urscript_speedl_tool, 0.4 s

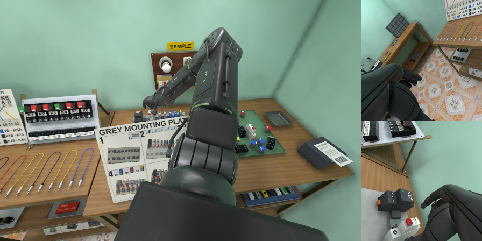R -170 489 605, -11 97 23, -81 -23 54, 38, tips 13 4 105, 13 74 105, 5 36 62, -8 34 56, -18 33 50. L -506 245 -214, 0 100 0, 97 0 -26, 81, tips 13 10 103, 18 -89 104, 3 -90 105, -11 -90 102, -24 -88 86. Base. Head -75 43. Camera 1406, 0 68 73, 100 0 0

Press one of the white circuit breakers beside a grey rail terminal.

speedl(in_tool([-0.010, 0.023, 0.021, 0.18, -0.06, 0.73]), a=5) # right
rq_move(133) # right
set_thumb([0.000, 0.000, 0.000]) # right
set_index([0.000, 0.000, 0.000]) # right
set_middle([0.000, 0.000, 0.000]) # right
set_ring([0.000, 0.000, 0.000]) # right
set_little([0.000, 0.000, 0.000]) # right
speedl(in_tool([0.000, 0.000, 0.000, 0.00, 0.00, 0.00]), a=5) # left
rq_move(0) # left
set_thumb([0.000, 0.000, 0.000]) # left
set_index([0.000, 0.000, 0.000]) # left
set_middle([0.000, 0.000, 0.000]) # left
set_ring([0.000, 0.000, 0.000]) # left
set_little([0.000, 0.000, 0.000]) # left
set_base([0.000, 0.000, 0.000])
set_head([0.00, 0.00])
